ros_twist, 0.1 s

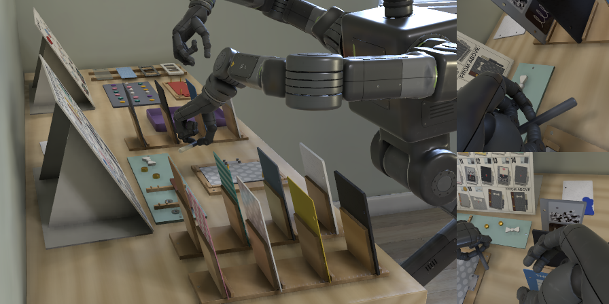R 434 -278 215, -21 65 -73, 95 -5 -32, 26, tips 15 26 124, 24 67 125, 6 67 125, -10 40 66, -21 39 60. L 493 -87 46, 0 0 -100, -75 67 0, 0, tips 18 -36 106, 19 -55 108, 7 -45 63, -10 -41 57, -22 -41 52. Base. Camera 825 1295 531, -27 -90 -33, -96 29 0

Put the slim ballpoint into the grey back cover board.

right_twist: {linear: {x: 0.000, y: 0.000, z: 0.000}, angular: {x: 0.00, y: 0.00, z: 0.00}}
right_gripper: {position: 0.026}
right_thumb: {thumb_x: 0.000, thumb_y: 0.000, thumb_z: 0.000}
right_index: {index_x: 0.000, index_y: 0.000, index_z: 0.000}
right_middle: {middle_x: 0.000, middle_y: 0.000, middle_z: 0.000}
right_ring: {ring_x: 0.000, ring_y: 0.000, ring_z: 0.000}
right_little: {little_x: 0.000, little_y: 0.000, little_z: 0.000}
left_twist: {linear: {x: -0.127, y: 0.019, z: 0.008}, angular: {x: 0.01, y: -0.03, z: -1.11}}
left_gripper: {position: 0.000}
left_thumb: {thumb_x: 0.000, thumb_y: 0.000, thumb_z: 0.000}
left_index: {index_x: 0.000, index_y: 0.000, index_z: 0.000}
left_middle: {middle_x: 0.000, middle_y: 0.000, middle_z: 0.000}
left_ring: {ring_x: -0.001, ring_y: -0.012, ring_z: -0.011}
left_little: {little_x: -0.003, little_y: -0.009, little_z: -0.006}
cmd_vel: {linear: {x: 0.000, y: 0.000}, angular: {z: 0.00}}
